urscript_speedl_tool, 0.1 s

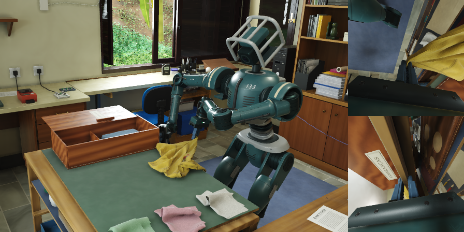R -78 756 1790, -42 4 -91, 3 100 3, 12. L 137 724 1771, -26 97 2, -75 -18 -64, 3. Base. Camera 764, 1 32 95, 100 -3 0

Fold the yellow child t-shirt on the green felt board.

speedl(in_tool([0.025, -0.001, 0.044, 0.00, 0.00, 0.00]), a=5) # right
rq_move(240) # right
speedl(in_tool([0.000, 0.000, 0.000, 0.00, 0.00, 0.00]), a=5) # left
rq_move(255) # left
set_base([-0.056, 0.000, 0.00])
